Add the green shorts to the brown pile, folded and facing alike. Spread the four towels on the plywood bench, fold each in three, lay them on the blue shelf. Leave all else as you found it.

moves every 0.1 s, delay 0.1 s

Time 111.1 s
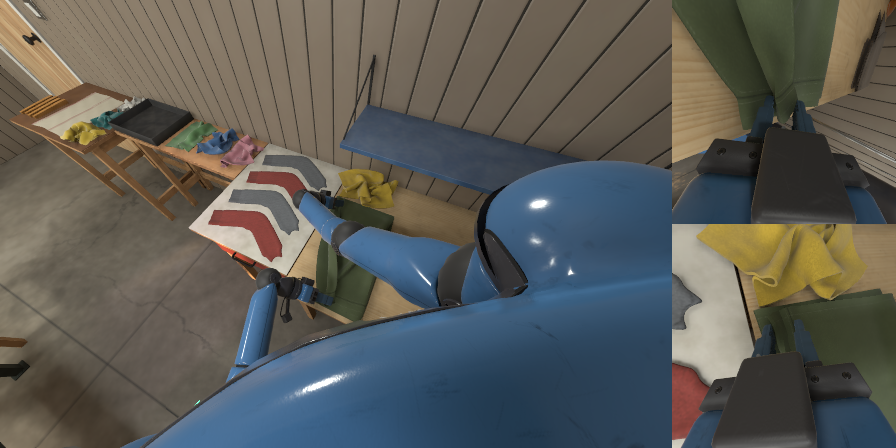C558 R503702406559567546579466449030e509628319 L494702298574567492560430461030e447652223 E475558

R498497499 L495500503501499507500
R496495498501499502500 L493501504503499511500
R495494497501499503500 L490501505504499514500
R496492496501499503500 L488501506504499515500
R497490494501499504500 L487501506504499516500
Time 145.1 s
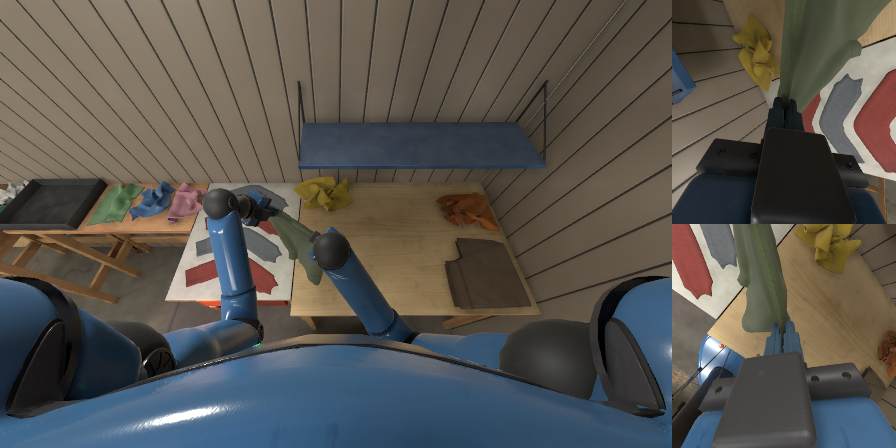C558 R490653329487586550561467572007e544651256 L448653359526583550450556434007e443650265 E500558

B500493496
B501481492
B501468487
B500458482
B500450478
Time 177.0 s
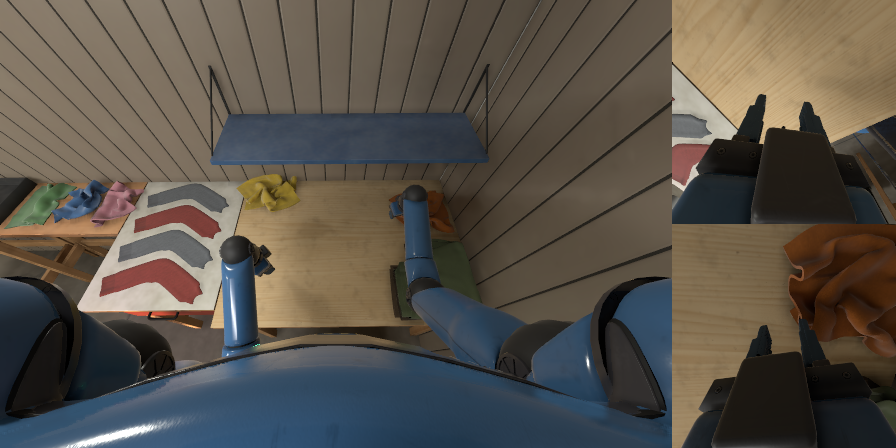C558 R566697387501594534597491523041e558642288 L439683321500598522572515432050e448651233 E500558

R511504505500503502500 L494500487499491499500
R505502503 L497500493
R501500501 L499500498
hold
hold
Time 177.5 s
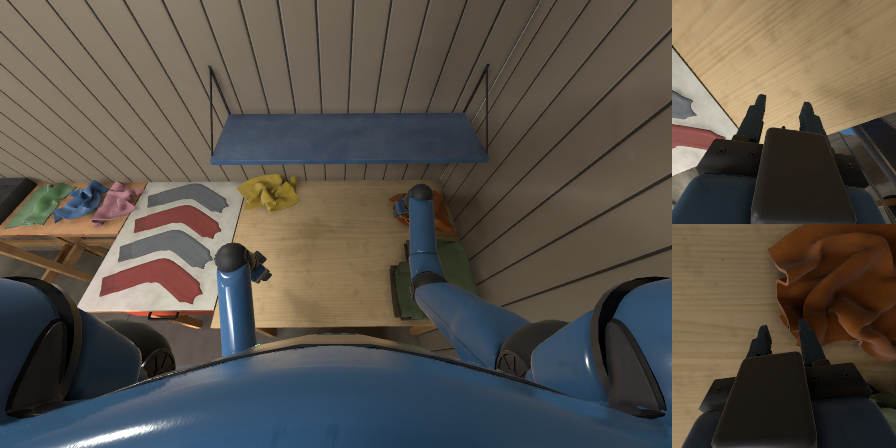C558 R569698389500594534598493521041e560641289 L437683317500598521577514438050e449651230 E500558

R500500500500503501500
R501501499499507502500
R501501499497511502500
R501501498496514502500
R501501498496516502500 L500500500500499500500
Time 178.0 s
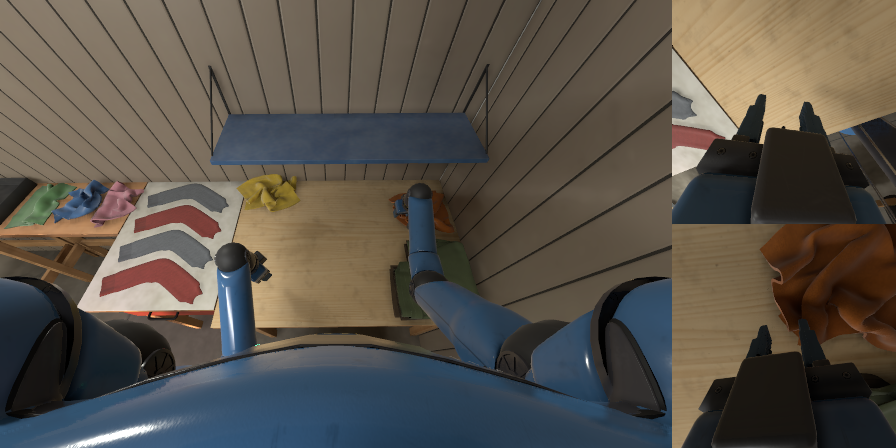C558 R569699388502595530600496505041e559640291 L437683317500598521577514438050e449651230 E500558

R502501498496516503500
R501501498496515503500
R501502497496516503500
R501501498497516502500
R501501498496515502500
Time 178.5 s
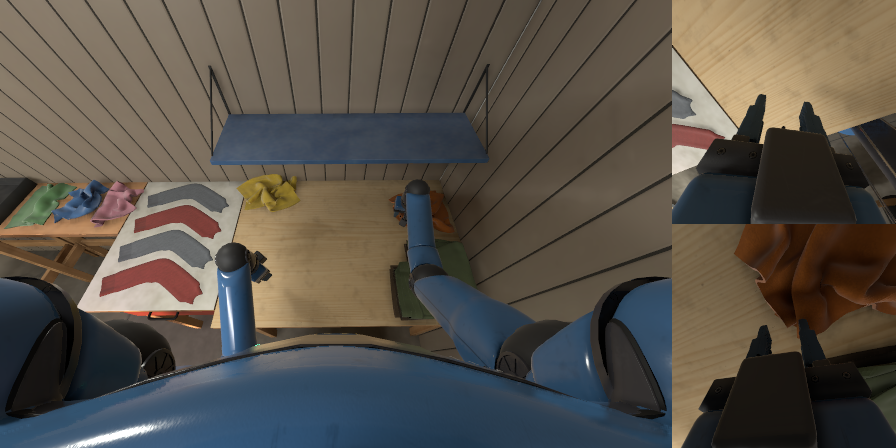C558 R570700387506597522597500475041e559638294 L437684317499598521578514438050e449651230 E500558

R501501497496515503500
R501502498496516503500
R501502498496516503500
R501502498496515503500
R502502498496515502500
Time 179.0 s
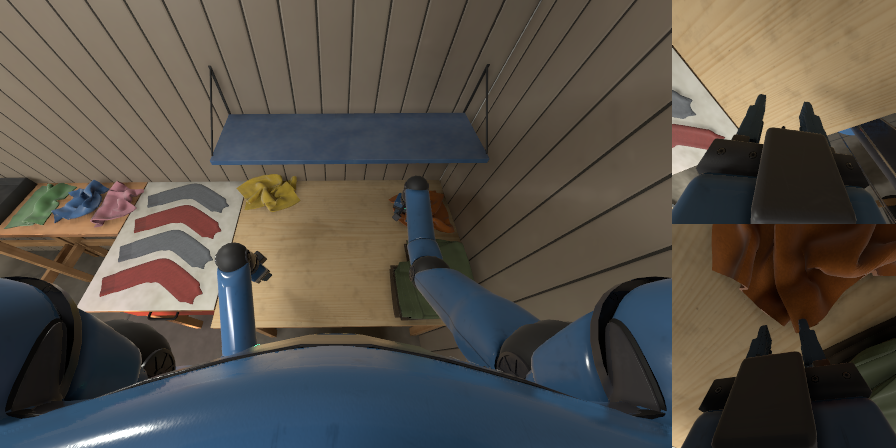C558 R571701386505599512583502445041e560635299 L437684317499598521578514438050e449651230 E500558

R502502499496515502500
R502505499496515503500
R502507500496514503500
R504512502496509503500
R505515504497504502500
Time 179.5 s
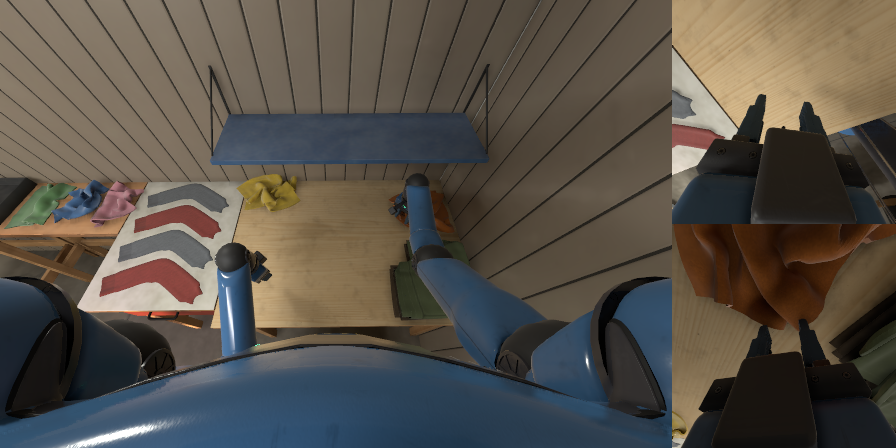C558 R572705386503600504569501427041e562629306 L437684317499598521578514438050e449651230 E500558

R504514504498501501497
R503511502
hold
R500503499500500500496
R500504500
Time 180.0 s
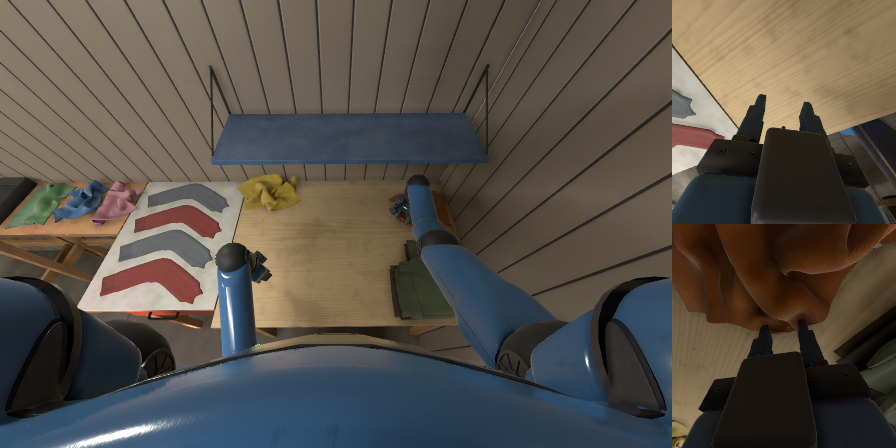C558 R574709388502600502568500426037e563624312 L437684318499598521578514438050e449651231 E500558

R500504500500499500503
hold
hold
hold
R500503499500500501500
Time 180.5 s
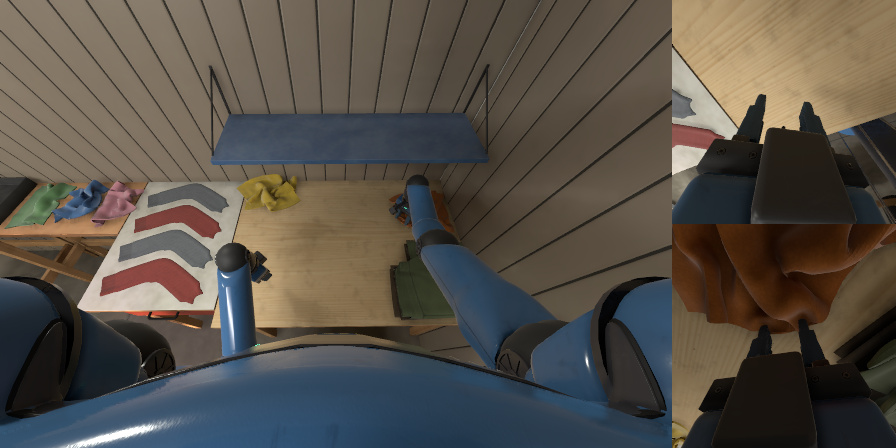C558 R574709388503600502568500427040e563624312 L437684318499598521578514438050e449651230 E500558

hold
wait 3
R500503499500500500494
hold
hold
hold
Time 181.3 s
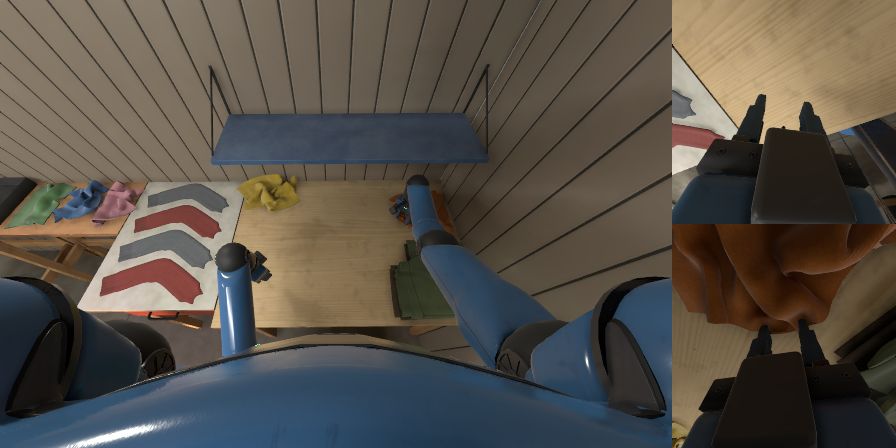C558 R574709387503600502568500426035e563624311 L437684318499598521578514438050e449651230 E500558

hold
hold
R499503500500499501495
hold
R499503499500500501494
hold
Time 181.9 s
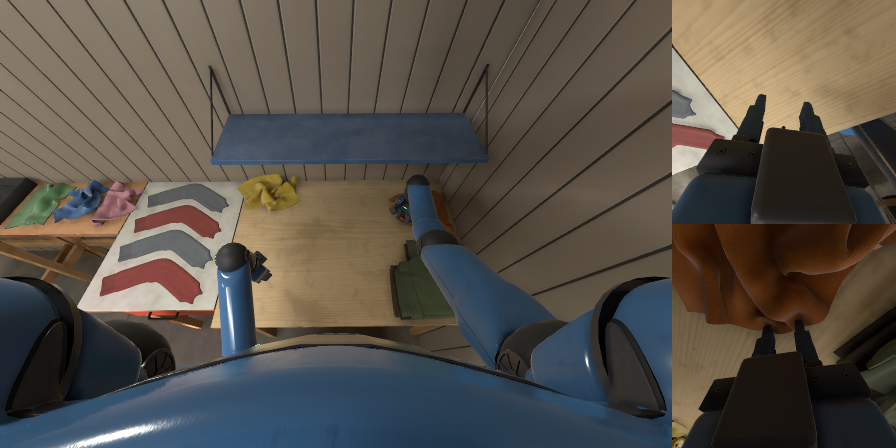C558 R574709388502600502568500426025e563624311 L437683318499598521578514438050e449651230 E500558

R500503499500500500495
hold
R499503500500500500494
hold
R500503499500499501494
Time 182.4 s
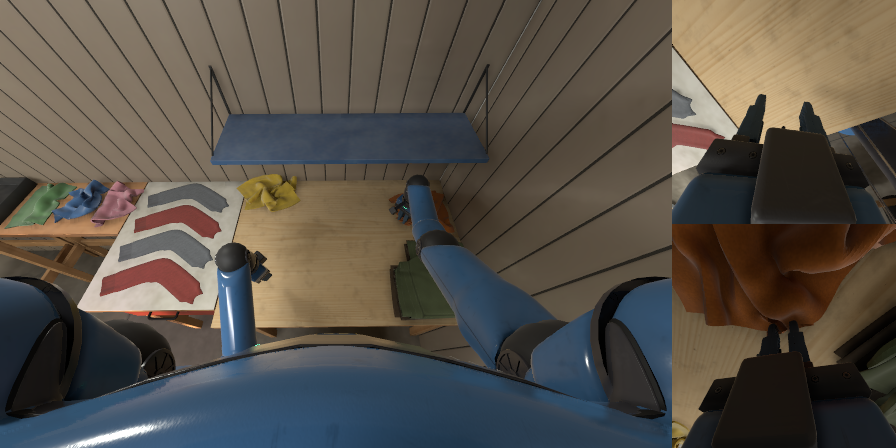C558 R574709388503600502567500426016e563624311 L437684318499598521578514438050e449651230 E500558

hold
R500504499500500500495
hold
R500503499
hold
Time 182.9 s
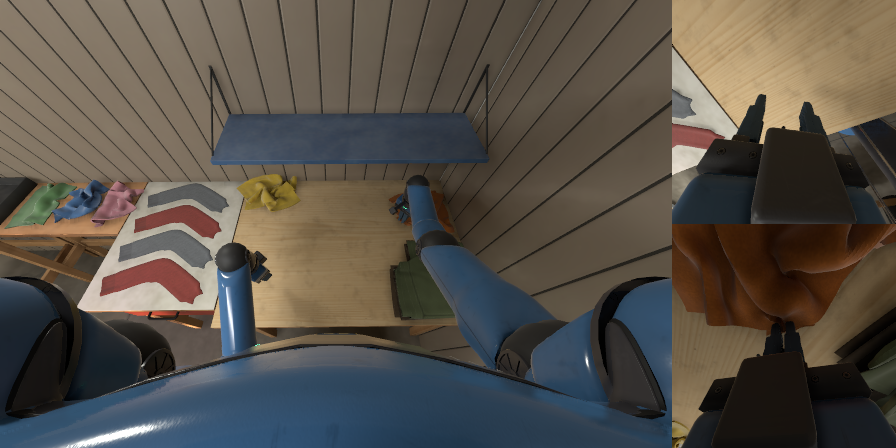C558 R574709388502600503568500426008e563625311 L437684318499598521578514438050e449651230 E500558

hold
hold
R500504499
hold
hold
hold
hold
hold
hold
hold
R500503499
hold
R500504499
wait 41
R496499497503499500500
R491494496506499499500
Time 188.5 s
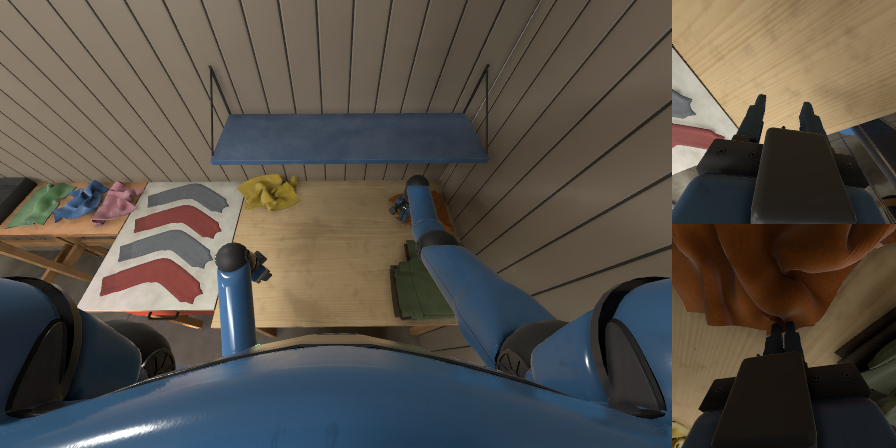C558 R573708387503600505568502427007e562627308 L437684317499598521578514438050e449651230 E500558

R485488493510499499500
R481482492512499498500
R478480491511499497500
R476479492509499497500
R476480493508499497500
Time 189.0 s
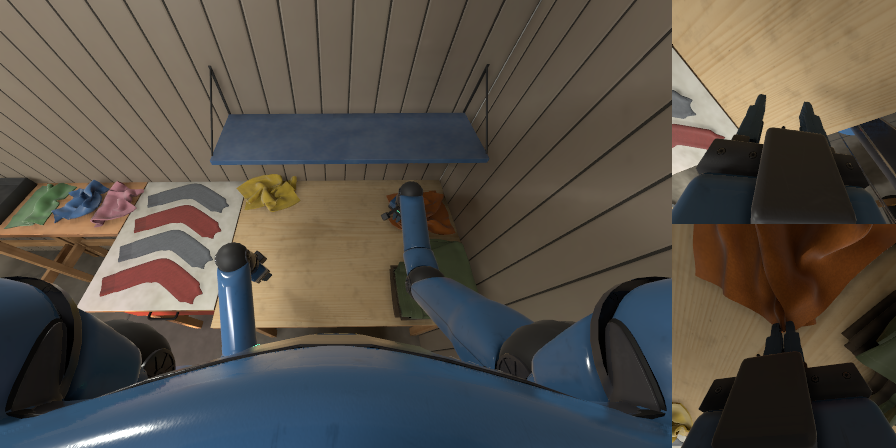C558 R563699383507597523569512429007e556641290 L437683318499598521578514438050e449651230 E500558

R475481493507498497500
R475482493506498497500
R474483493505498497500
R473484493504497497500
R473485493504497498500
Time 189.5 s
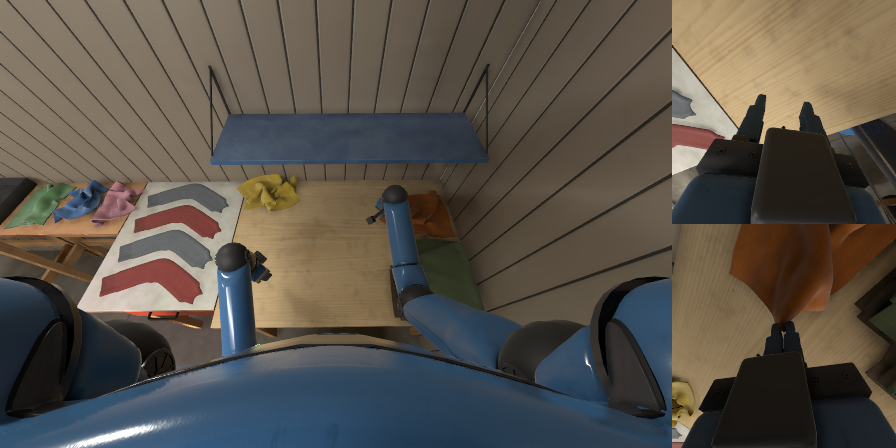C558 R549690379511593534573516433007e551645281 L437684317499598521578514438050e449651230 E500558

R473486494504497499500
R472487494503497499500
R471487494503497499500
R471488494503496499500
R471489493502496499500
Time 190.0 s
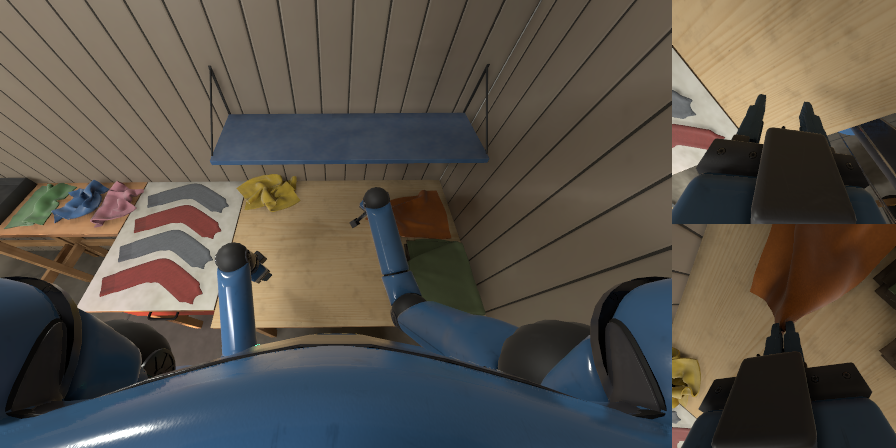C558 R531682376511591541578518440007e546647277 L437684317499598521578514438050e449651230 E500558

R470490493502496499500
R470491493502495500500
R471491492501495500500
R471491490501495500500
R471491488501494499500
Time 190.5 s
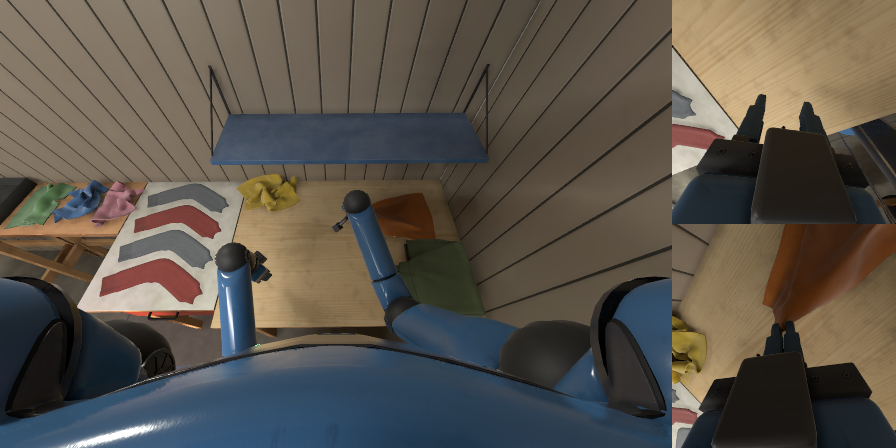C558 R517677371508589544582519446007e542647275 L437684317499598521578514438050e449651230 E500558

R473493484500493499500
R475494482500493499500
R477496479499492499500
R479497477499491499500
R481499474498490499500
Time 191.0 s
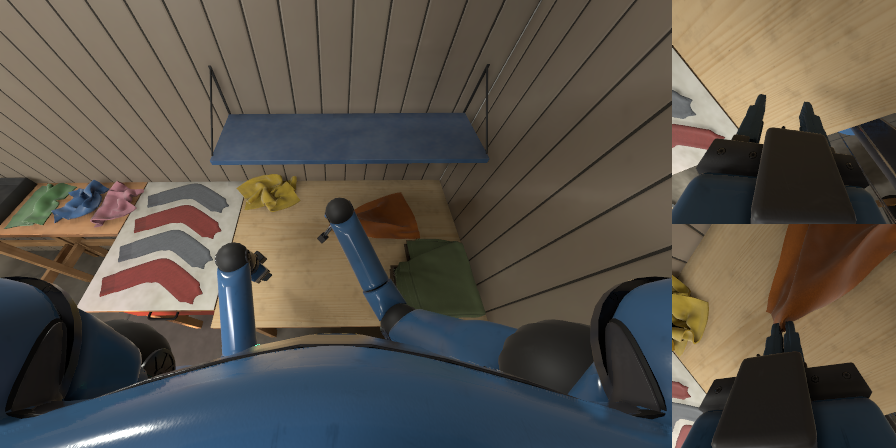C558 R503674361504589545590517459007e540648270 L437684317499598521578514438050e449651230 E500558

R483500473497490499500
R486500478498492500500
R490500485498494500500
R495500492
R499500498
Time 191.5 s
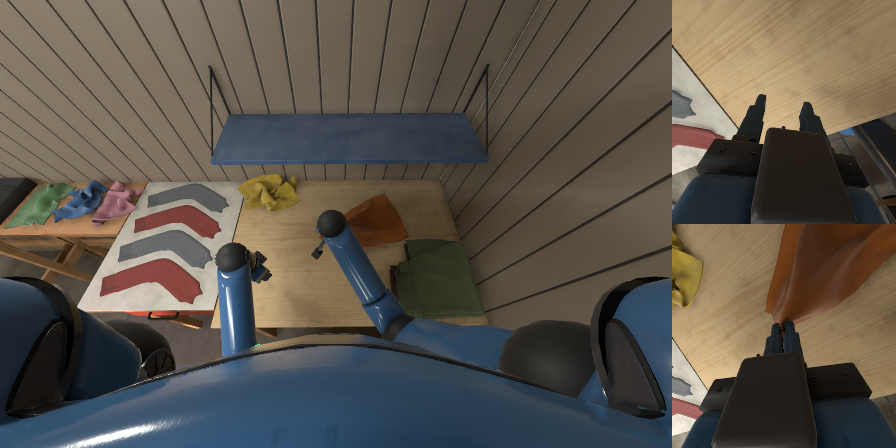C558 R497674351499591542594514470007e541649265 L437684317499598521578514438050e449651230 E500558

hold
hold
hold
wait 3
R502503497 L501499504
R505506493499501500500 L503499508
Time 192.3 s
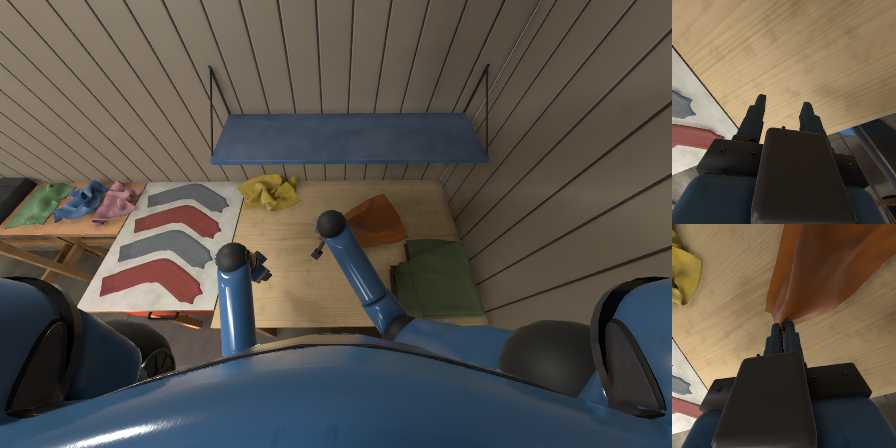C558 R497674350499591542594514470007e541649265 L437684318499598521578514438050e449651231 E500558

R508510489498502501500 L504500513
R510512486498502501500 L505500516500501500497
R511514485497503501500 L506499518
R511514486497503501500 L507499518
R511514486497503501500 L507500517
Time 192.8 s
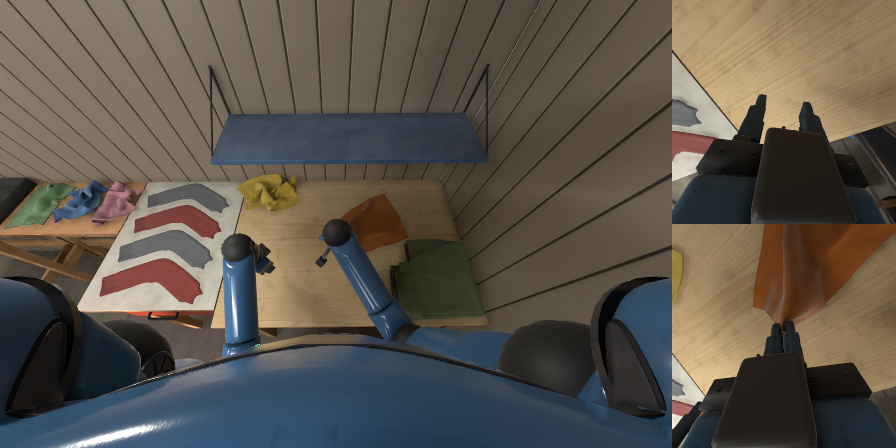C558 R502681344500593538593514466007e546651258 L440683326499598521577514438047e447652240 E500558

R510514486497503501500 L506500517500501500500
R510514486497504501500 L506500517
R511515486496504501500 L507501517500501500500
R511515486496504501500 L507502516500502500500
R511515486496505501500 L508502516500503500500
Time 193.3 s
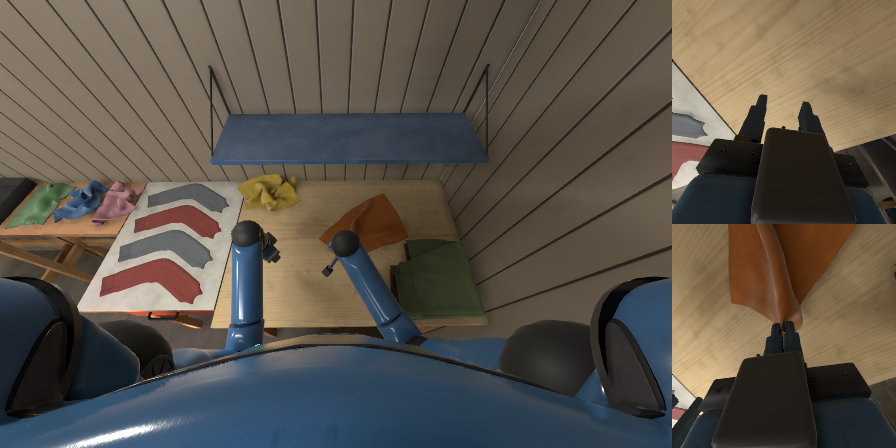C558 R508690335500595531590514458007e551652252 L444684336500598520576514436047e446652249 E500558

R511515487496505502500 L508501516
R510516487496505502500 L508502516500502501500
R510515487496505501500 L508502515500503501500
R511515487495505501500 L507502515501503500500
R508512489496504501500 L505502512501502500500
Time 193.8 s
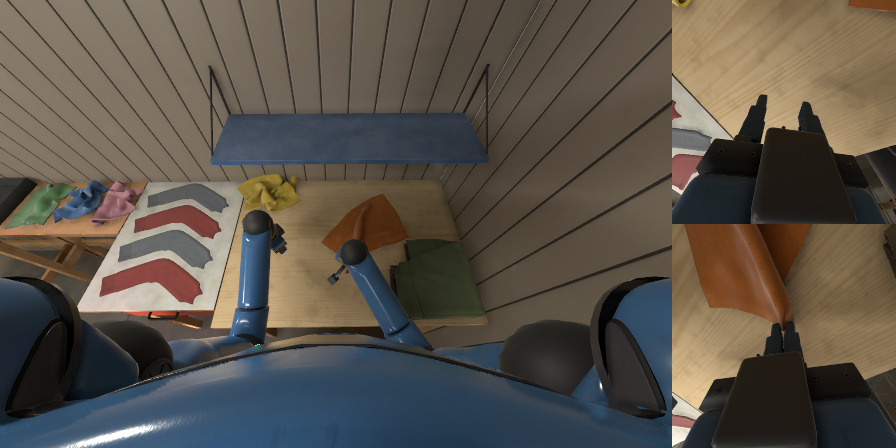C558 R513698329500597524585513449007e554652246 L448685344500598520573514433047e447652257 E500558

R505508492498503501500 L504501509
R503504496 L502500504500501500500
L501500501
hold
hold
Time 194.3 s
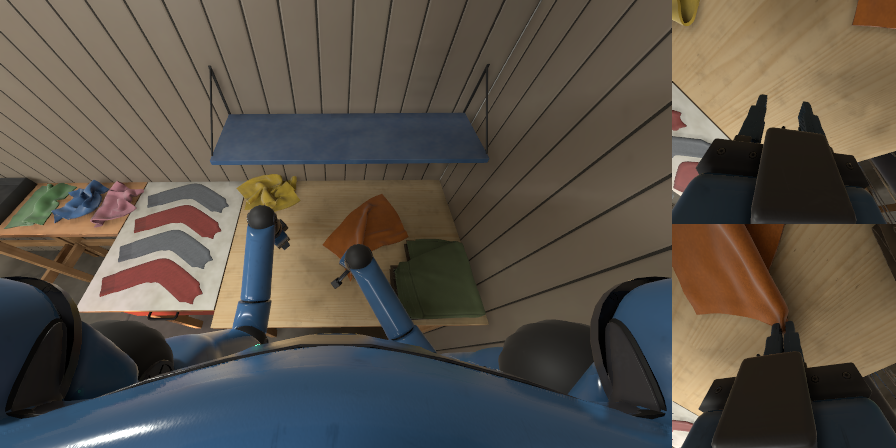C558 R516701326500598521583512446007e555652244 L449686348500598521571515431047e447651259 E500558

R500500500500500501500 L506501501499499500500
R500500500501500502500 L513504502499499500497
R501500500503500504500 L521506504498499500500
R500500500504500506500 L527508505497498500500
R500500500504499506500 L530508505497498500500
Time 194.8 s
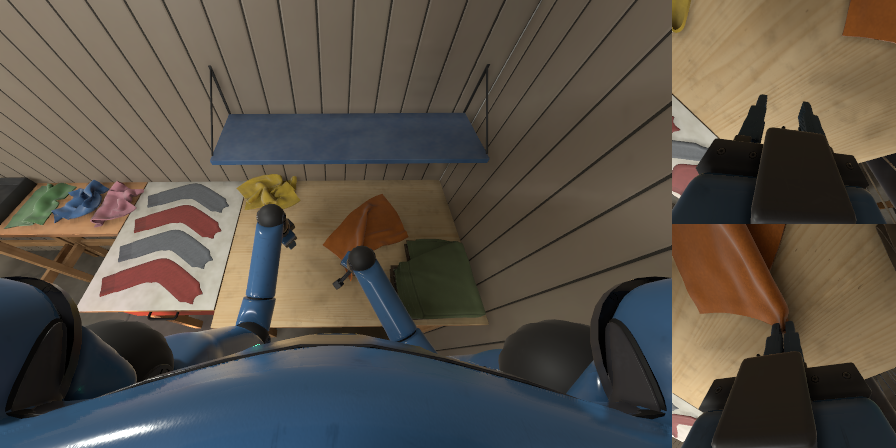C558 R516701326494597525582519446007e557652241 L458689349499598517573512433046e449651262 E500558

R500500500505499506500 L530508505498498499500
R500499500505500506500 L529509505498498499500
R500499499504500506500 L528509505497498499500
R500500500504499506500 L529509505497498499500
R500500500504499505500 L529509505497498499500
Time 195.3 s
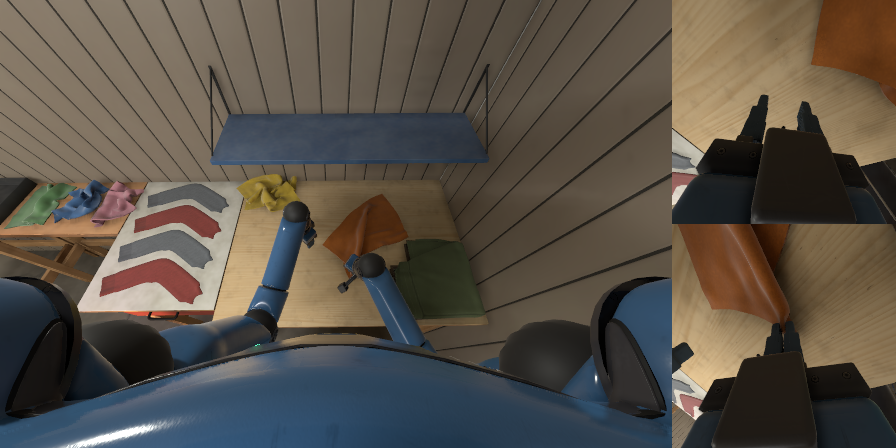C558 R516701326483593532580532449007e560651235 L474694352499599512576508435044e453649269 E500558

R500499500504500505500 L529509505497498500500
R500499500504500506500 L528510505497498500500
R500500500504500505500 L528511505497498499500
R500500500504500504500 L527513504496498499500
R500500500503499503500 L523518502495499499500
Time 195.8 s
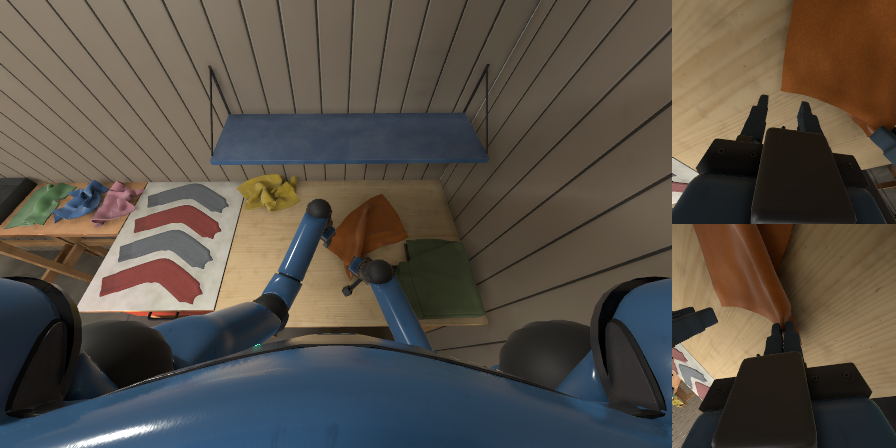C558 R516701326474588539577543452006e561650229 L490700355499600505578504438044e460645278 E500558

L517522501495499500500
L510520500497500500500
L504515500
L500508500
R500499499 L500502500
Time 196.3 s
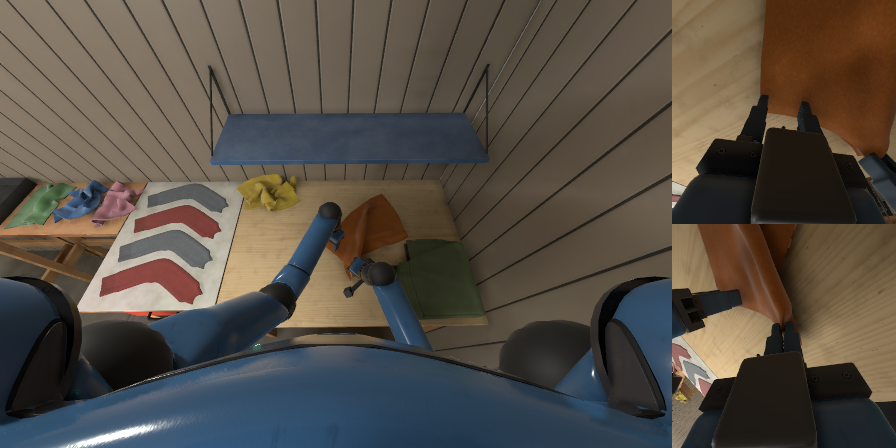C558 R516701326473588540576545453006e561650228 L495709355499600500579501438044e463643282 E500558

hold
hold
hold
L500501500
hold
L500501500
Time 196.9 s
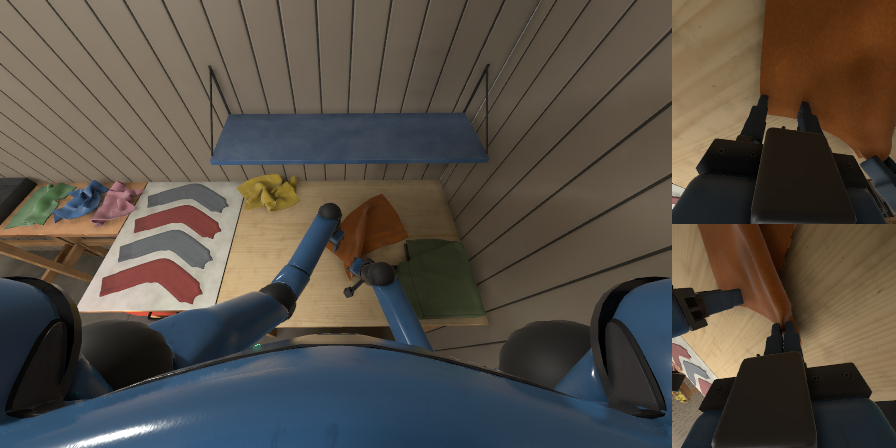C558 R516701326473588540576545453006e561650228 L495710355500600500579501438044e463643282 E500558

L500501500
L500501500
L499502500500500500494
hold
L500502500500500500493
hold
L499502500500500500494
